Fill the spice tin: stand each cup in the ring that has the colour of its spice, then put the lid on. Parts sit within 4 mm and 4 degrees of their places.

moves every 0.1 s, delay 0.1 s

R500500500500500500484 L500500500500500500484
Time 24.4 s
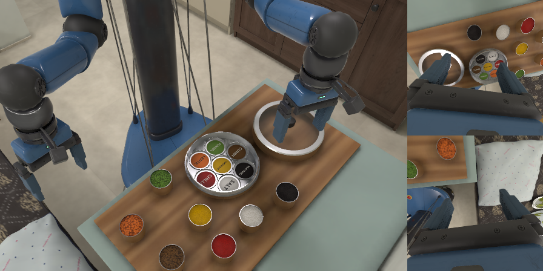C553 R426659340502598482439488422094e428629426 L551649366495599488408491461094e536614447

R500498500499502498500 L498500497497501499500
R501495499496505494500 L495499493493502496500
R502492499494508490500 L492499489490502494500
R502489499492511488500 L489499485487502493500
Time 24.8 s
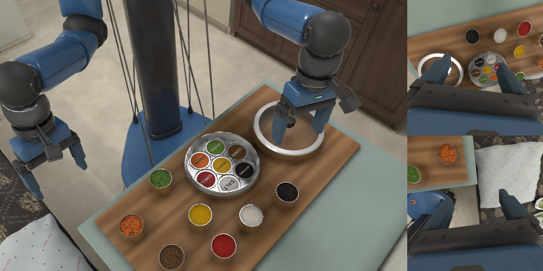C553 R426658340507597479434489426085e428629427 L549649363499598481407492463086e535615448

R502488498491511488500 L487499483486503493500
R502488498490511488500 L487499482486503493500
R502487497489511489500 L488499482485503494500
R501488497489511490500 L488498482485503494500
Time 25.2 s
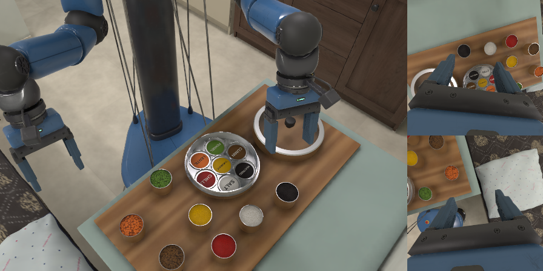C553 R427652339520591463421493439078e427630432 L544649356508592461405495469078e530619453

R501488497489510490500 L487498483485503494500
R501487497488510490500 L487498483485502494500
R500487497488511491500 L487498483485502494500
R500487497487511492500 L487497483484503494500
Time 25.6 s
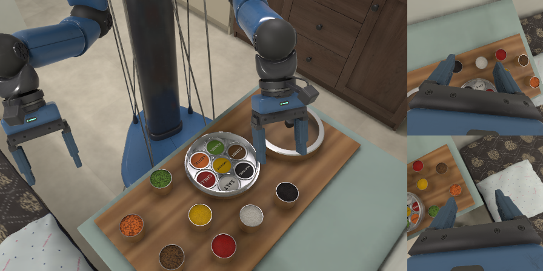C553 R427647338526579445411496454078e428631441 L538648348514580442404497473078e526622458

R500487497487510492500 L487497484484502495500
R500486497487510493500 L487497484485502495500
R499488497488508495500 L489498486487502496500
R499491499491506497500 L491498489491502498500
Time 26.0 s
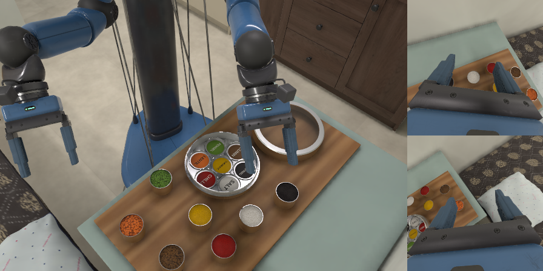C553 R427641336524564427405499468078e430631451 L533647340518563425403500477078e523624463

R499494500495503498500 L494499493495501499500
R500498500498501499500
hold
hold
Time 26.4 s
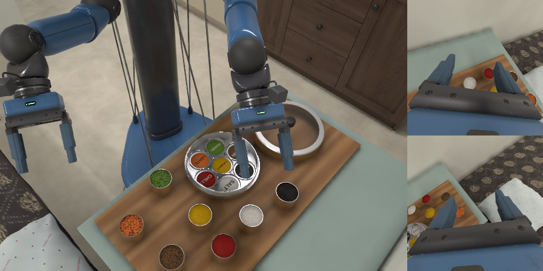C553 R427639336522559422404500473078e431630455 L531646338518558420402500478078e523624464

hold
R500501500 L500501501
R500506500e500507499 L500506501e500507501
R500513500e500515499 L500513500e500515500
R500520500e500520500 L500520500e500520500
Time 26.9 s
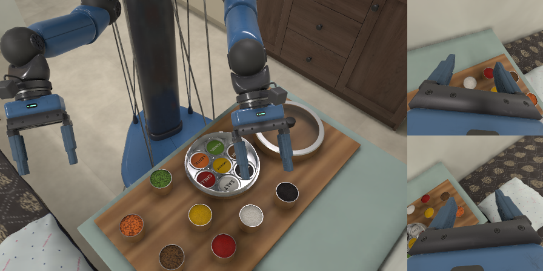C553 R427641336522559422404500472078e431631455 L531649338518558420402500478078e523625464

R500524500e500520501 L500524499e500521501
R500526500e500520501 L500526500e500521501
R500522500e500520500 L500522500e500521501
R500519501e500520500 L500520501e500521500
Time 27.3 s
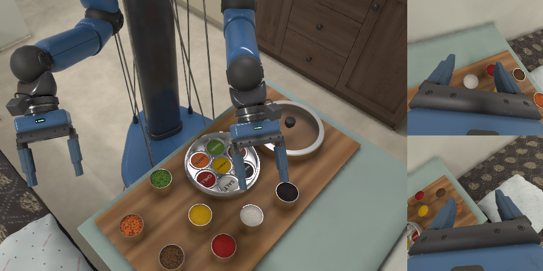C553 R427651336522559422404500472078e432640456 L531658338518558420402500478078e523634464

R500519501e500521500 L500519500e500521500
R500521500e500521500 L500521500e500521500
R500521500e500521500 L500521500e500521501
R500521500e500521500 L500521500e500521501
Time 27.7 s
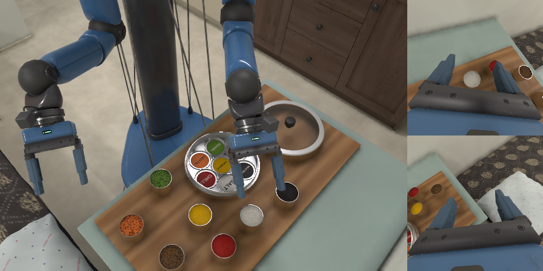C553 R427661336522559422404500472078e432649456 L531668338518558420402500478078e523643464

R500520500e500521500 L500520500e500521501
R500519500e500521499 L500519500e500521500
R500519500e500521499 L500519500e500521500
R500518500e500521499 L500518500e500521500
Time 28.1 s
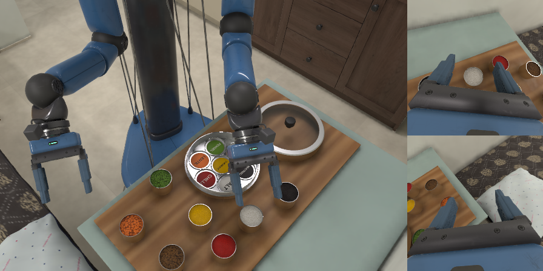C553 R427670336522559422404500472078e432659456 L531677338518558420402500478078e523652464

R500513500e499520498 L500513501e500519500
R500506500e500511498 L500506501e500511500
L500501500
hold
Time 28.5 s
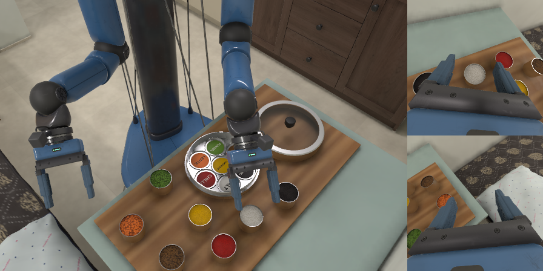C553 R427675336522559422404500472078e431666455 L531682338518558421402500478078e523660464

R500501501
hold
hold
L500505498
L501512495
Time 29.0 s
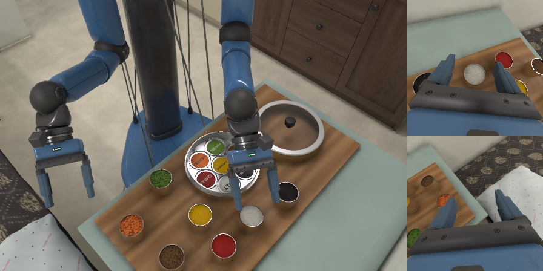C553 R427675336522559422404500472078e431666455 L531682338518558421402500478078e523660464

L501515494
L501514494
L501510495
L501507497500500500467
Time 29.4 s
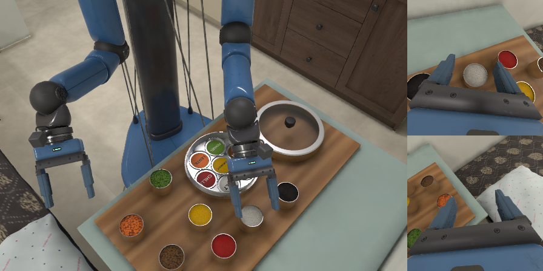C553 R427675336522559422404500472078e431666455 L531688336518558421402500478078e523659462

L501505499
L500503499
hold
hold
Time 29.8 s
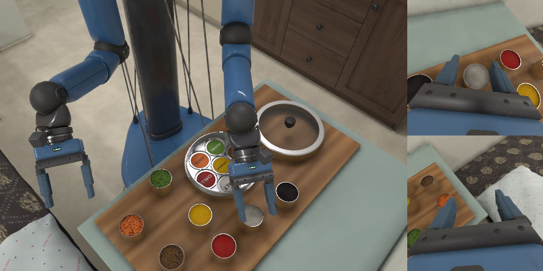C553 R427675336522559422404500472078e431666455 L532690334518558421402500478055e523659461

hold
hold
hold
L500492500
L500484501500500500533
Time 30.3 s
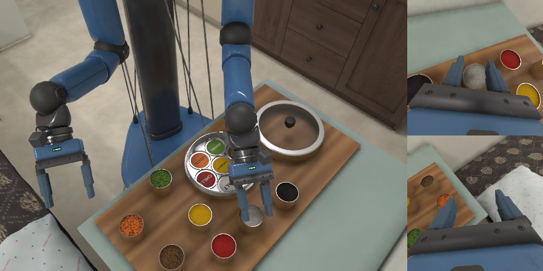C553 R427675336522559422404500472078e431666455 L532690334518558421402500478045e523659461

L499477504
L499477508
L499489508
L499501506
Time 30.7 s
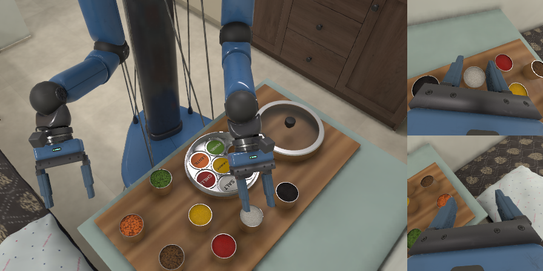C553 R427675336522559422404500472078e431666455 L531681337518558420402500478054e523659462

L499504503
hold
hold
hold
hold
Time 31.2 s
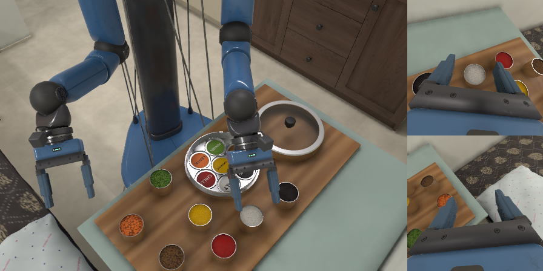C553 R427675336522559422404500472078e431666455 L531682338518558421402500478078e523660464

hold
L501506498
L501513495
L501515494
L501513494
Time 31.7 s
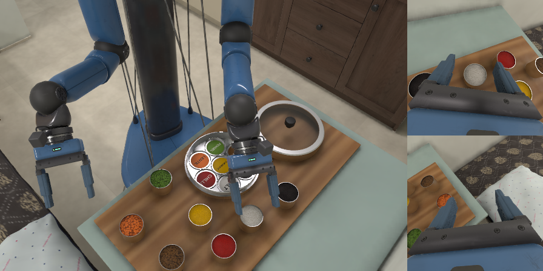C553 R427675336522559422404500472078e431666455 L531686336518558421402500478078e523659463

L501509496
L501506498500500500467
L500503499
L500502499
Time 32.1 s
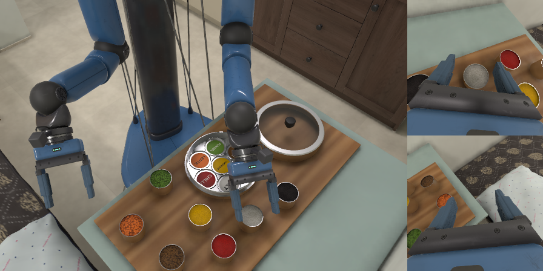C553 R427675336522559422404500472078e431666455 L532690335518558421402500478078e523659461

hold
hold
hold
hold
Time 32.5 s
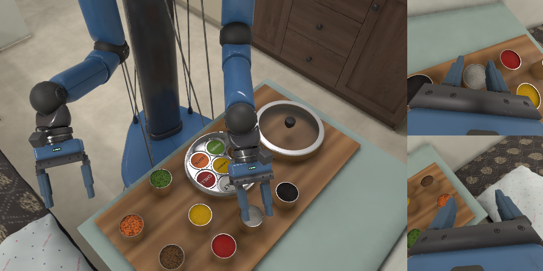C553 R427675336522559422404500472078e431666455 L532690334518558421402500478045e523659461

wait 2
L500492500
L500484501500500500533
L499478504
L498478507
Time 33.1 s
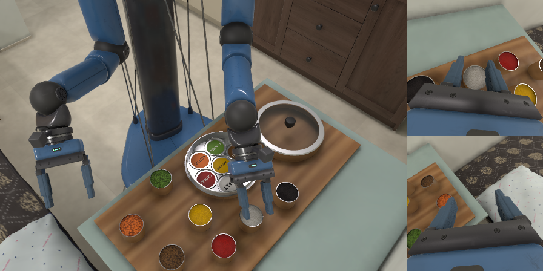C553 R427675336522559422404500472078e431666455 L532687335518558421402500478045e523659461

L498488508
L499500507
L500504503
hold
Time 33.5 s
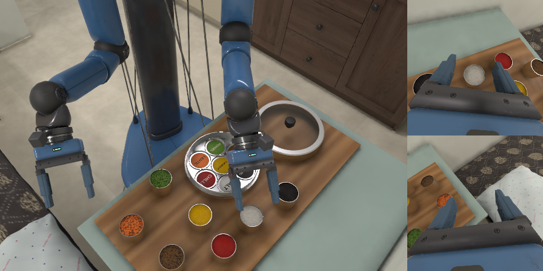C553 R427675336522559422404500472078e431666455 L531682338518558421402500478078e523660463

L500500500
hold
L500501500
L500507498
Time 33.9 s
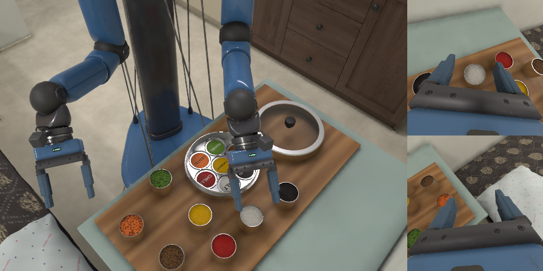C553 R427675336522559422404500472078e431666455 L531682338518558421402500478078e523660464

L501512495
L502514494
L502513494
L501510496
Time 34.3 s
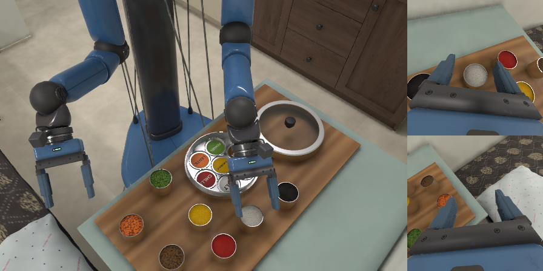C553 R427675336522559422404500472078e431666455 L531687336518558421402500478078e523659462

L500506498500500500467
L500503499
L500502499
hold
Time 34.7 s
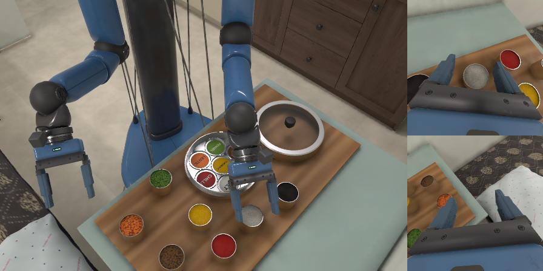C553 R427675336522559422404500472078e431666455 L532690335518558421402500478070e523659461

hold
hold
hold
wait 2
L500492500
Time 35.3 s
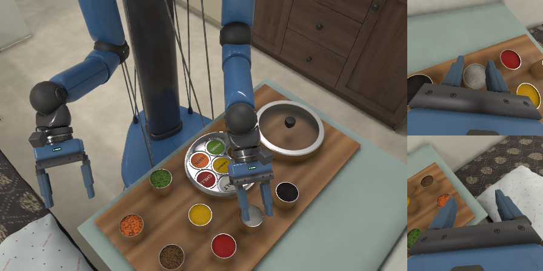C553 R427675336522559422404500472078e431666455 L532690334518558421402500478045e523659461

L500484501500500500533
L499477504
L498477507
L498488508
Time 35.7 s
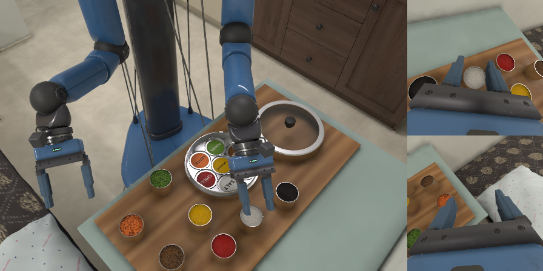C553 R427675336522559422404500472078e431666455 L531683336518558421402500478045e523659461

L499501507
L500504503
L500502500
hold
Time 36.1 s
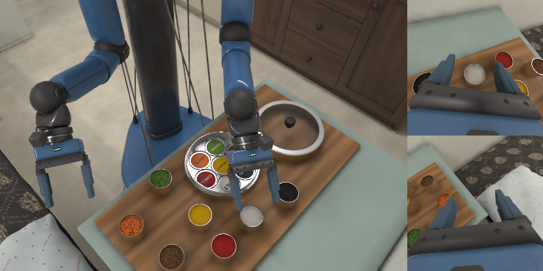C553 R427675336522559422404500472078e431666455 L531682338518558421402500478078e523660464

hold
L500499501
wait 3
L500507497
L501513494
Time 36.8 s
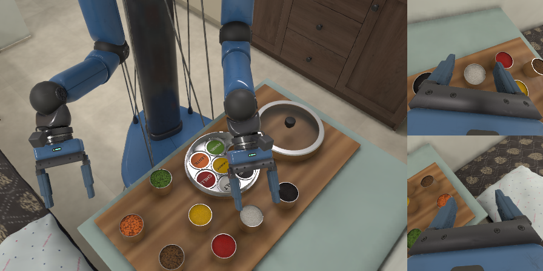C553 R427675336522559422404500472078e431666455 L531682338518558421402500478078e523660464

L502515493
L502513494
L501509496
L500506498500500500467
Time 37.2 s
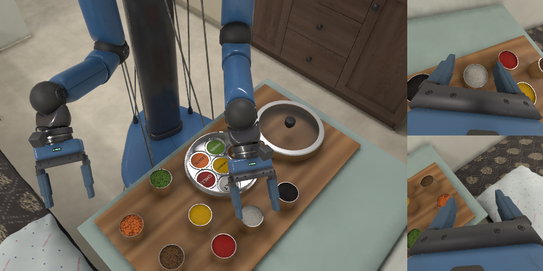C553 R427675336522559422404500472078e431666455 L532688335518558421402500478078e523659462

L500504499
L500502499
hold
L500500500
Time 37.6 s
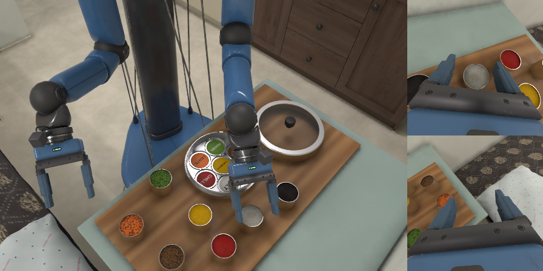C553 R427675336522559422404500472078e431666455 L532690334518558421402500478077e523659461

hold
hold
hold
hold
L500492501
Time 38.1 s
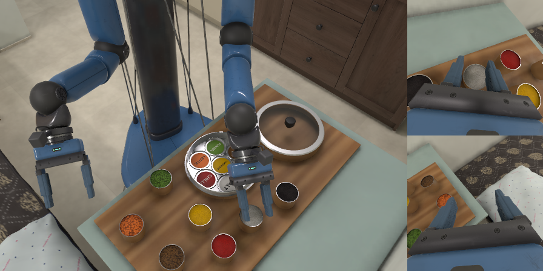C553 R427675336522559422404500472078e431666455 L532690334518558421402500478045e523658461

L500484501500500500533
L499478504
L498477507
L498488508
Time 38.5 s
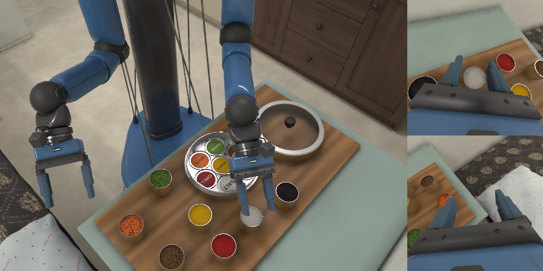C553 R427675336522559422404500472078e431666455 L531683336518558421402500478057e523659461

L499501507
hold
L500501501
hold
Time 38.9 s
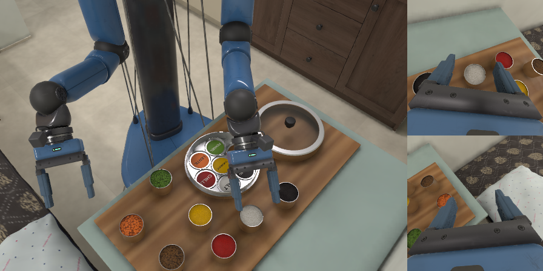C553 R427675336522559422404500472078e431666455 L531682338518558421402500478078e523660464

hold
L500506497
L501513494
L502515494
L501513494
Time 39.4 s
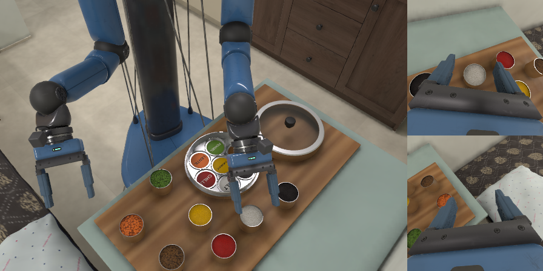C553 R427675336522559422404500472078e431666455 L531684337518558421402500478078e523659463

L501509496
L500506498500500500467
L500504499
L500502499
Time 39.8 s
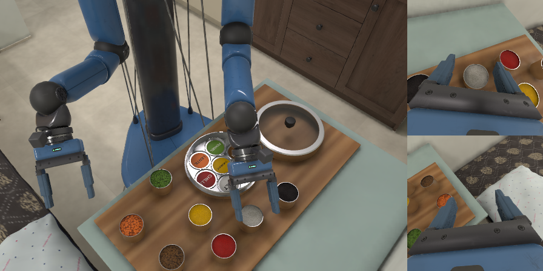C553 R427675336522559422404500472078e431666455 L532689335518558421402500478078e523659461

hold
hold
hold
hold
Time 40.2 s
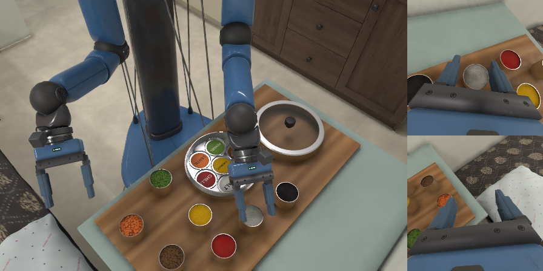C553 R427675336522559422404500472078e431666455 L532690334518558421402500478051e523659461

hold
hold
L500492500
L500484501500500500533
L499478504
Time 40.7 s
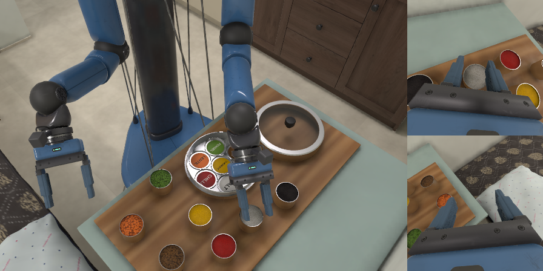C553 R427675336522559422404500472078e431666455 L532689334518558421402500478045e523659461

L498478508
L498488508
L499501507
hold
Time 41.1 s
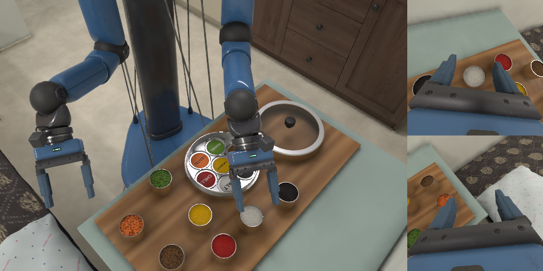C553 R427675336522559422404500472078e431666455 L531681337518558421402500478078e523659463

hold
hold
L500500500
L500501500
L501507497
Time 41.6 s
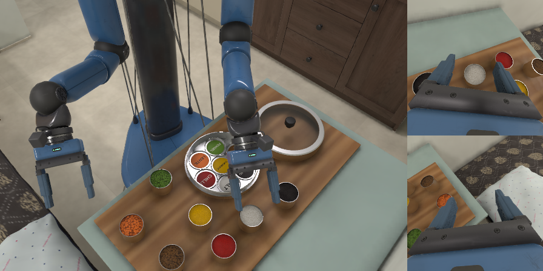C553 R427675336522559422404500472078e431666455 L531682338518558421402500478078e523660464

L501512495
L501514494
L501513494
L501510496
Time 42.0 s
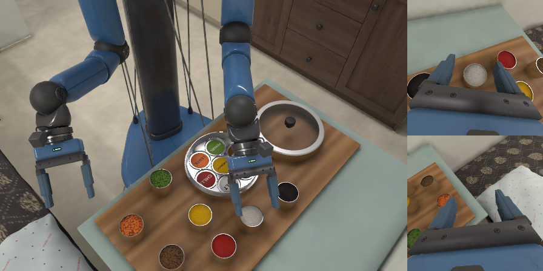C553 R427675336522559422404500472078e431666455 L531687336518558421402500478078e523659462

L501506498500500500467
L500503499
L500502499
hold
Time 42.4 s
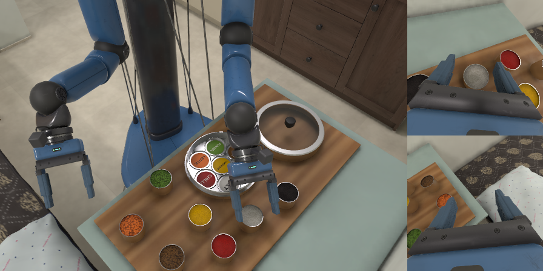C553 R427675336522559422404500472078e431666455 L532690335518558421402500478078e523659461

hold
hold
hold
hold
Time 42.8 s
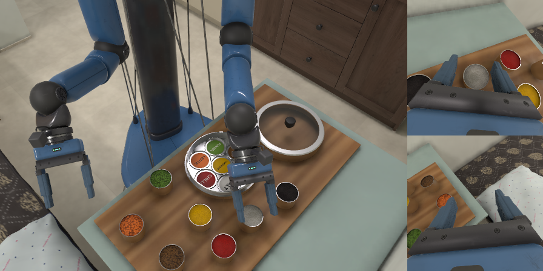C553 R427675336522559422404500472078e431666455 L532690334518558421402500478061e523659461

hold
hold
L500492500
L500484501500500500533
